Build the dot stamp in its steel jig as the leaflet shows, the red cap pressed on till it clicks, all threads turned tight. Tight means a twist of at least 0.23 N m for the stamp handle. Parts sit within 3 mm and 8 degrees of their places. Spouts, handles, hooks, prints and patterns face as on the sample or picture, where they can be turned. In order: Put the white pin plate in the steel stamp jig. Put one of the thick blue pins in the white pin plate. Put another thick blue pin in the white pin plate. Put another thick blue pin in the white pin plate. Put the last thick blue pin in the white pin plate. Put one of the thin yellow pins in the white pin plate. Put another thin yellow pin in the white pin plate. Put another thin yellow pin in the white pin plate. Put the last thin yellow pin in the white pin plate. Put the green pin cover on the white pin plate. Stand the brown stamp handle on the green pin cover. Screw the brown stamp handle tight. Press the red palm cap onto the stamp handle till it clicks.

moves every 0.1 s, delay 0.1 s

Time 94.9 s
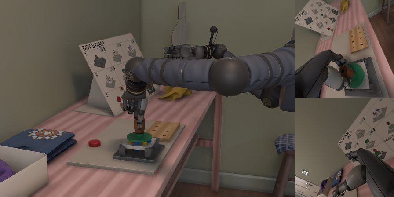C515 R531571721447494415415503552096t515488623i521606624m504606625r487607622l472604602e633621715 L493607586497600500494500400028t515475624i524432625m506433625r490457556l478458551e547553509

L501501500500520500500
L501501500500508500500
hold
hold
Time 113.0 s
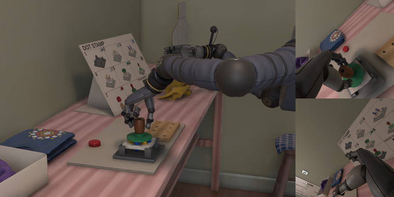C515 R532571721448494415415503552096t515488623i521606624m504606625r487607622l472604602e633621715 L493608586500600500597500475039t515480625i524426625m506426626r490459566l478460559e550551506

L499500500500451500500
L500500500500450500500e471493538
L500500500499450500500l501500500e472489541
L500499500499450500500
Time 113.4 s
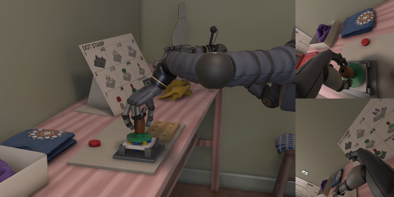C515 R531571721447494415415503552096t515488623i521606624m504606625r487607622l472604602e633621715 L493608586500600501588500547039t515480625i524426625m506426626r490460566l478461560e538549520

L500500501499449499500e477494544
L501501501499449499500e482485542
L501501500499450499500e488472541
L500500500500450500500e492472539
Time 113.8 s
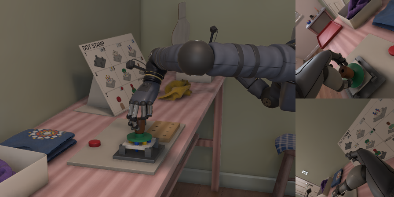C515 R531571721447495415415503552096t515488623i521606624m504606625r487607622l472604602e633621715 L493608586500600500541500591039t515480625i524426625m506426626r490460566l479461560e531546534

L499498500500450500500e495480533
L500499500500457500500e496491524
L500499500500471500500
L500501499500482499500e499500507
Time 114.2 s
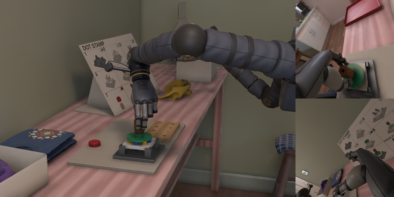C515 R531571721447494415415503552096t515488623i521606624m504606625r487607622l472604602e633621715 L493607586499600500471500596039t515480625i524426625m506426626r490460566l479461560e528537549

L501501500500486499500e502485513
L500499501500489500500e505472519
L500498501500494501500
Le502493504
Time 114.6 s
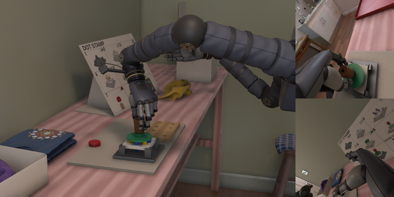C515 R531571721448494415415503552096t515488623i521606624m504606625r487607622l472604602e633621715 L493607586500600500456500590039t515480625i524426625m506426626r490460566l479461560e529531554

L500501498
hold
Lt500494500i500505500m500506500
hold
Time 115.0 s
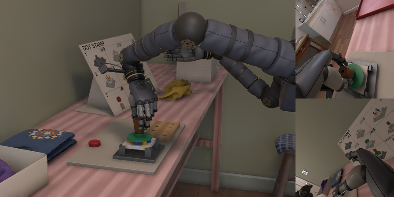C515 R531571721448494415415503552096t515488623i521606624m504606625r487607622l472604602e633621715 L493608586500600500456500590037t515479625i524427625m506428626r490460566l479461560e529530555

Lt500495500i500505500m500506500
Lt500501500i500505500m500506500
Li500505500m500501500
Lt500494499i500501500m500502499r500500499
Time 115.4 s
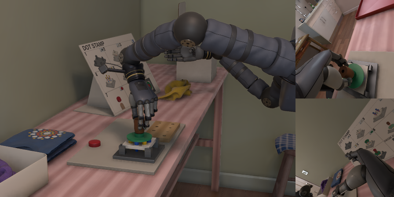C515 R531571721448494415415503552096t515488623i521606624m504606625r487607622l472604602e633621715 L493608586500600500456500590031t515479625i524434626m506433626r490460566l479461560e529530555

Lt501486497i500501499m500503498r500500497l500500498
Lt501482496i499503499m500505498
L500500500500504500500t501485497i499505499m500506498r500500497l501500497
L500500500500516500500i499506498m500507497r500500497
L500500499500529500500i499507498r500500497l501499498
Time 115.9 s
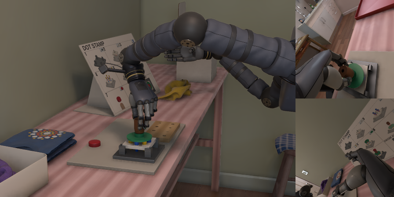C515 R531571721448494415415503552096t515488623i521606624m504606625r487607622l472604602e633621715 L493608586500600500461500592028t515475624i524432626m506432626r490460563l479461557e530529554

L500500499500540500500r500500497l500500498
L500500499500547500500e506497475
L500500499500549500500r500499497l500500498e506506465
L500500500500549500500e506515459
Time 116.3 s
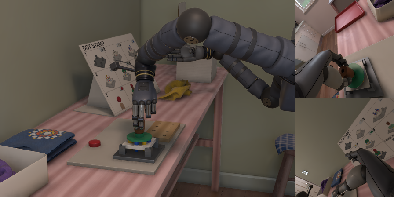C515 R532571721448494415415503552096t515488623i521606624m504606625r487607622l472604602e633621715 L493608586500600500513500599028t516475625i523432625m507433625r490460560l479461555e531527548

L500500500500549500500i500506499r500499497l500499498e509519455
L500500500500550500500e514520452
L500500500500550500500e518522452
L500500499500549500500m499506498r500499499l500499499
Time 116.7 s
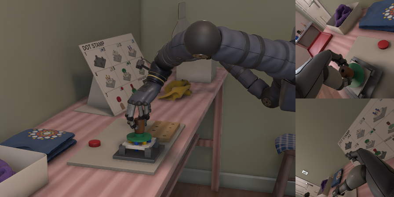C515 R531571721448494415415503552096t515488623i521606624m504606625r487607622l472604602e633621715 L493608586500600500578500563028t516475625i524432625m507433625r490459557l478460552e536534529

L500500499500549500500
L500500499500549500500
L500500499501547500500
L500500500501544500500e521511476
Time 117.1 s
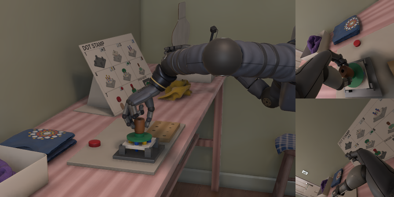C515 R531571721448494415415503552096t515488623i521606624m504606625r487607622l472604602e633621715 L493608586501600499600499494028t516475625i524432625m506433625r490458556l478459551e546542511

L500500500501540500500
L500500500501537500500
L499500500500536500500
L499500500500536500500
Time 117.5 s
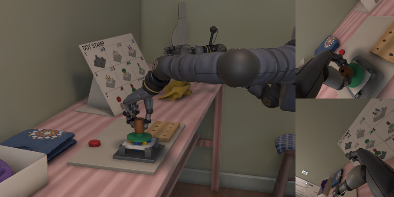C515 R531571721448494415415503552096t515488623i521606624m504606625r487607622l472604602e633621715 L493608586500600500573500432027t516474625i524432625m505432625r490458556l478459551e553547503

L499500500500536500500t499487497i498507498m501507498r499499499e495510503
L500500499500537500500e491516506
L500500499500540500500
L500500500500541500500
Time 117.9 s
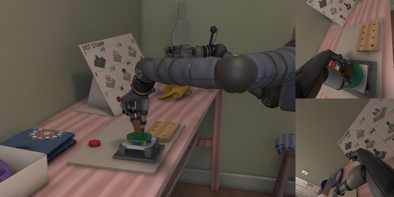C515 R531571721447495415415503552096t515488623i521606624m504606625r487607622l472604602e634621715 L493608586500600499526499404028t516474625i524432625m506432625r490457556l478459551e549551506

L500500500501537500500
L500500500501529500500t498488497
L500500500500516500500t498489497i499506498m500506498
hold
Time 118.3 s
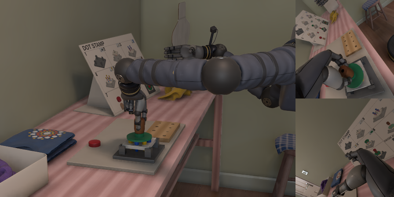C515 R531571721447494415415503552096t515488623i521606624m504606625r487607622l472604602e634621715 L493608586500600500481500402028t515474625i524432625m506432625r489457556l478459551e544552512

Lt500489497i499506499
hold
Lt500493498i499504499m500504499
L500499500t500498500i500501500m500501500
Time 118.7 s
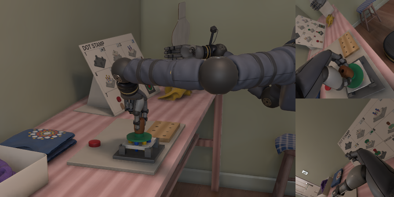C515 R531571721448494415415503552096t515488623i521606624m504606625r487607622l472604602e634621715 L493608586500600500476500403028t515475624i524432625m506432625r489457556l478459551e543552513

Lt500501500i500499500m500499500
Lt500502500i500497500m500497500
L501499500500496501500t500503500i500496500m500496500
L501499500500485501500t500504500i500496500m500496500
L500500499500473500500i500499500m500497500r500500501l500500501
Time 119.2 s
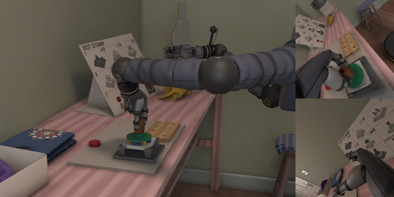C515 R531571721448494415415503552096t515488623i521606624m504606625r487607622l472604602e633621715 L493608586499600500482500402035t515478624i524428625m506428626r489457556l478459551e545552511

L500500499500464500500i500499500r500502504
L501500500500460500500r500501503l501502505
L501499501501459500500r500502506l501501503
L500499501501460500500l501502504
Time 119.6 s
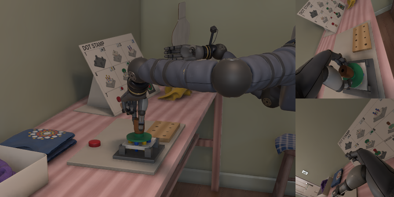C515 R531571721448494415415503552096t515488623i521606624m504606625r487607622l472604602e633621715 L493608586500600499535499406039t515481624i524427625m506426626r490459559l478460554e552552503

L500500500500462500500r500500504l501502503
L500500500500462500500r500500502l501501503
L500500500500461500500r500500502
L500500500500458500500r500500502
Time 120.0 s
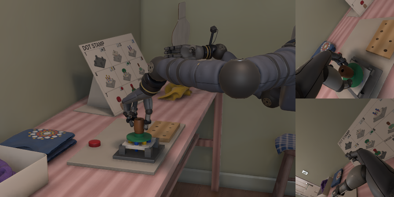C515 R531571721448494415415503552096t515488623i521606624m504606625r487607622l472604602e633621715 L493608586500600500581500441040t515481624i524427625m506426626r490460564l479462558e553552503

L499500500500455500500l500500501
L499500501500452500500
L499500501500451500500e472493533
L499500500499450500500
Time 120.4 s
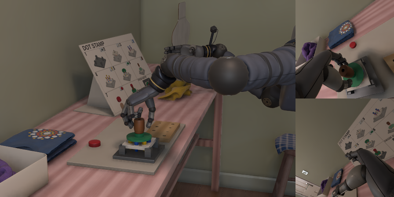C515 R532571721448494415415503552096t515488623i521606624m504606625r487607622l472604602e633621715 L493608586500600500600500496040t515481624i524427625m506426626r490460566l479461559e546551509

L499500500499450500500e472491542
L500500500499450499500
L501500500499449499500e479492541
L501501500500450499500e483483543
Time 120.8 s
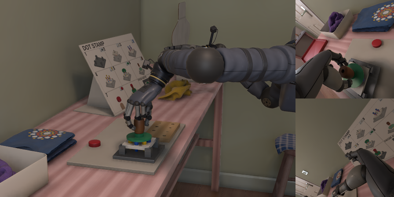C515 R531571721447495415415503552096t515488623i521606624m504606625r487607622l472604602e633621715 L493608586500600501569500572040t515481624i524427625m506426626r490460566l479461559e533548530

L500500500499450499500e488472543
L500499500499450499500e492474539
L500499500500450500500e495483532
L500500500500459500500
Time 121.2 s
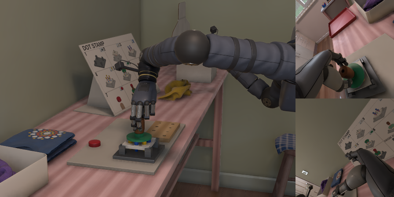C515 R531571721447494415415503552096t515488623i521606624m504606625r487607622l472604602e633621715 L493608586500600500501500600040t515481624i524427625m506426626r490460566l479461559e529538546

L500499500500474500500e498499511
L501500499500484500500e499496508
L501500500500486500500e503479516
L500500501500489500500e505472520
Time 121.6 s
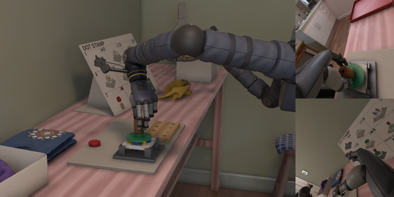C515 R531571721448495415415503552096t515488623i521606624m504606625r487607622l472604602e633621715 L493608586500600500465500594040t515481624i524427625m506426626r490460566l479461559e528537550

L499498501
hold
hold
hold
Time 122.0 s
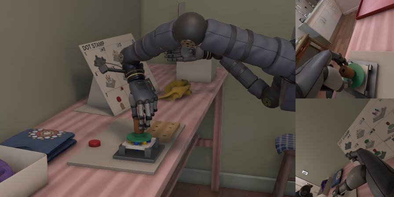C515 R532571721448494415415503552096t515488623i521606624m504606625r487607622l472604602e633621715 L493608586500600500456500590040t515481624i524427625m506426626r490460566l479461559e529530555

hold
hold
hold
L501500500
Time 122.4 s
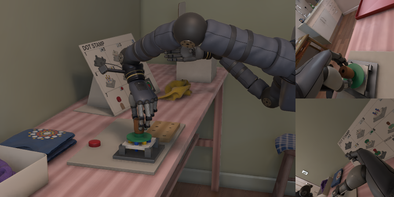C515 R531571721448494415415503552096t515488623i521606624m504606625r487607622l472604602e633621715 L493608586500600500456500590040t515481624i524427625m506426626r490460566l479461559e529530555

hold
hold
hold
Lt500495500i500505500m500506500
hold
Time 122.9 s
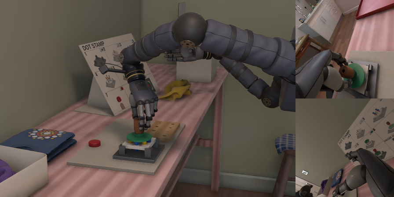C515 R531571721448494415415503552096t515488623i521606624m504606625r487607622l472604602e633621715 L493608586500600500456500590039t515481624i524427625m506426626r490460566l479461559e529530555

Lt500495500i500506500m500506500
Lt501500500i500506500m500506500
Lt501499500i500501500m500502499
Lt501494499i499502499m500502498r500500499
Lt501490498i499502499m500502498r500500497l501499498
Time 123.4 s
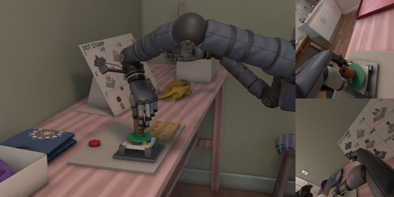C515 R531571721448494415415503552096t515488623i521606624m504606625r487607622l472604602e633621715 L493608586500600500456500590030t515478625i524433626m506433625r490460566l479461559e529530555

hold
L500500500500506500500i500504499m500504499r500500497l501500497
L500500500500517500500t500492499r500500497l500500498
L500499499500530500500l500500498e505489493
L500500499500540500500r500500497l500500498
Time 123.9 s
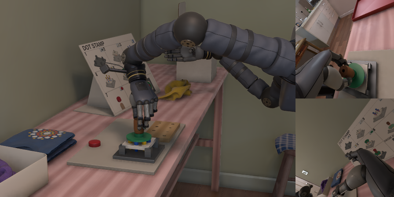C515 R531571721448494415415503552096t515488623i521606624m504606625r487607622l472604602e633621715 L493608586500600500467500594029t515476624i524432625m506433625r490460562l479461556e530529554

L500500500500546500500e505499475
L500500500500547500500r500499498l500499498e505509465
L499500499500547500500e506515460
L499500500500547500500e508520457
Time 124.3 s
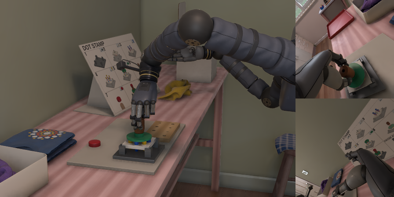C515 R532571721448494415415503552096t515488623i521606624m504606625r487607622l472604602e633621715 L493608586500600500532500595029t515476625i524432625m506433625r490459559l479460554e532528544

L499500500500547500500r500499499l500499499
L500500500500548500500e517521454
L500500500500548501500
L500501500500547500500
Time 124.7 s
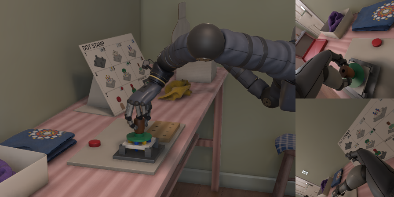C515 R531571721448494415415503552096t515488623i521606624m504606625r487607622l472604602e633621715 L493608586500600500591500542028t515476625i524432625m506433625r490458558l478459552e540539520

L500500501500547500500
L501501501500548500500
L501501500501546500500
L500500500501541500500
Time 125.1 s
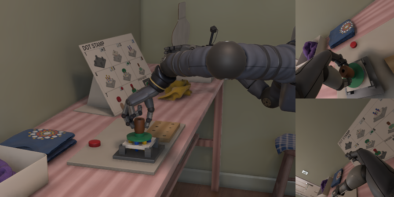C515 R531571721448494415415503552096t515488623i521606624m504606625r487607622l472604602e633621715 L493608586500600499596500472028t514476625i524432625m506433625r490458558l478459552e551545506

L500500501500539500500
L500501501500537500500
L501500500500536500500
L501500500500535500500
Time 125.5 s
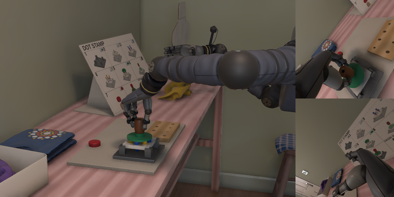C515 R531571721448494415415503552096t515488623i521606624m504606625r487607622l472604602e633621715 L493608587500600500570500429028t514476625i524433625m506433625r490458558l478459552e553547503

L500501500500532500500
L501500500500525500500
L501500500500514500500
hold
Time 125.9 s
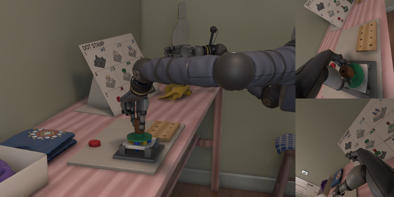C515 R531571721447494415415503552096t515488623i521606624m504606625r487607622l472604602e633621715 L493608587500600500532500405028t514476625i524432625m506433625r490458558l478459552e551548505

L501500500
hold
Lt501486496i499507498m500506498
Lt502474491i498513496m499512496l501500501
L501500500500503500500t504463485i497519494m499517493l501500500
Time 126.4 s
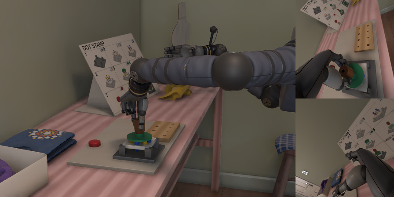C515 R531571721448494415415503552096t515488623i521606624m504606625r487607622l472604602e633621715 L493608587500600500528500404027t514475624i524433625m506433625r490458558l478459552e550549506

L501500500500510500500i497519494m499517493r500499499l500500499
L501500500500518500500t505465486r500499498
L501501500500525500500t504473490i498516495m501513495l500499499
L501501500500528500500t504475492i498515496m501512496l500499499
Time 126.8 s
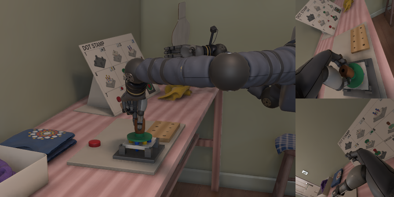C515 R531571721448494415415503552096t515488623i521606624m504606625r487607622l472604602e633621715 L493608586500600500509500400025t514474624i524433625m505434625r490457557l478459552e548549507

L501501500500525500500t504471489i498517495m501514495
L501502500500517500500t505467487i497518494m500516494
L501501500500508500500t505464485i497520493m499517493
hold
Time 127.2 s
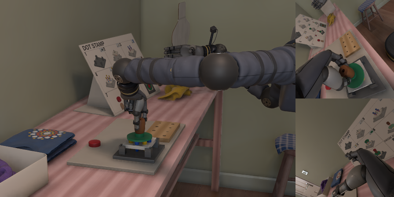C515 R531571721448494415415503552096t515488623i521606624m504606625r487607622l472604602e633621715 L493608587500600501477501403025t514474624i524433625m506434625r490457556l478458551e543550513

L501501500499500500500
L501501500
hold
Lt503477493i498512497m501510497
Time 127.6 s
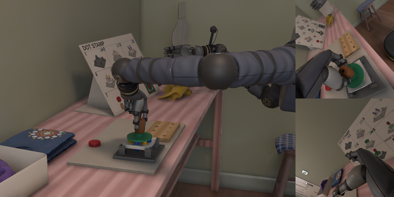C515 R531571721448494415415503552096t515488623i521606624m504606625r487607622l472604602e633621715 L493608587500600500476500403025t513474624i525433625m505435625r490457556l478458551e543550513

Lt501496499i500502499m500502499
Lt500501500i500499500m500499500
L501500499t500502500i500497500m499498500
L501500499500495500500t500502500i500496500m500497500
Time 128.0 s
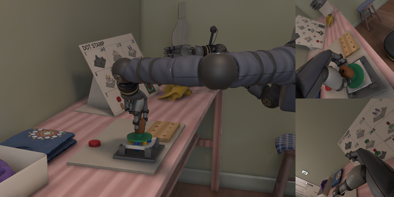C515 R531571721448494415415503552096t515488623i521606624m504606625r487607622l472604602e633621715 L493608587500600500476500403030t513477624i525432625m505433625r490457556l478458551e543550513

L500500499500484500500t501505500i500494500m500494500r500501501l500501501
L500500499500472500500t502505500i499496500m501494500r500502504l500500503
L500499500500464500500t502503500r500501504l500501504
L500499500500460500500t501500500r500501507l501502506e517496483
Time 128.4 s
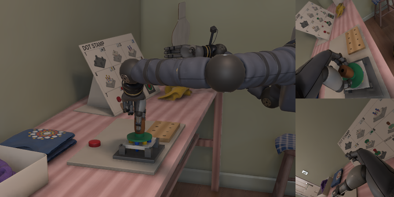C515 R531571721448494415415503552096t515488623i521606624m504606625r487607622l472604602e633621715 L493609586500600500506500400040t514481624i525426625m505427626r490459559l478458553e546550509

L500499500500461500500m501500500
L500499501501462501500r500501505l500500502
L500500501500463500500r500500502l500500502
L500499500500463500500
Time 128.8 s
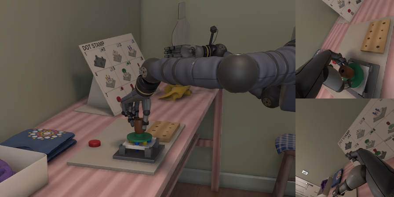C515 R531571721448494415415503552096t515488623i521606624m504606625r487607622l472604602e633621715 L493608587500600500565500424040t515481624i524426625m506426626r490460565l478460558e553549503

L499499500500463500500e496504503
L499500500500460500500l501501501
L499501500500456500500
L499499500500453501500
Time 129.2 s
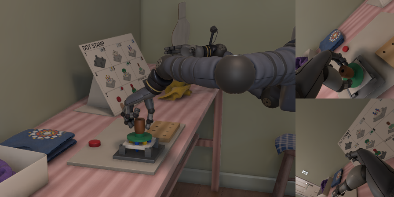C515 R531571721448494415415503552096t515488623i521606624m504606625r487607622l472604602e633621715 L493608586501600500594499467040t515481624i524426625m506426626r490460566l479461560e551550504

L500499500500451500500e473490533
L500500500500450500500
L500500500499450500500e472491542
L500500500499450499500
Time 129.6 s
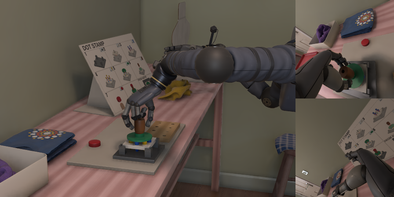C515 R531571721447494415415503552096t515488623i521606624m504606625r487607622l472604602e633621715 L493608586499600501588500547040t515481624i524426625m506426626r490460566l479461560e538546521

L500500500499450499500e478497543
L501501500499450499500e483488542
L501500500499450499500e488478541
L500498500500450500500e492478537
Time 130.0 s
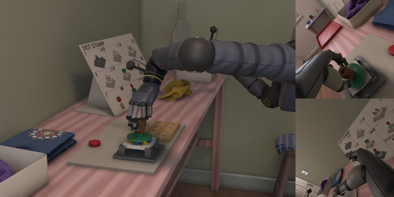C515 R531571721447494415415503552096t515488623i521606624m504606625r487607622l472604602e633621715 L493608586500600500532500595040t515481624i524426625m506426626r490460566l479461560e530541539

L500499500500450500500e494485533
L500500500500457500500e495493526
L500499500500471500500
L500500500500481500500e499499508
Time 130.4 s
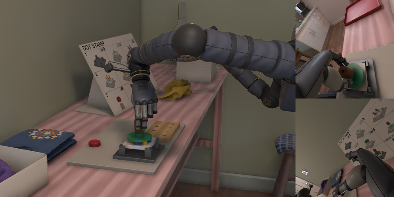C515 R531571721447494415415503552096t515488623i521606624m504606625r487607622l472604602e633621715 L493608587500600500471500596040t515481624i524426625m506426626r490460566l479461560e528537549

L501501500500485499500e502484515
L501499500500489500500e505472519
L500498500500494501500
hold
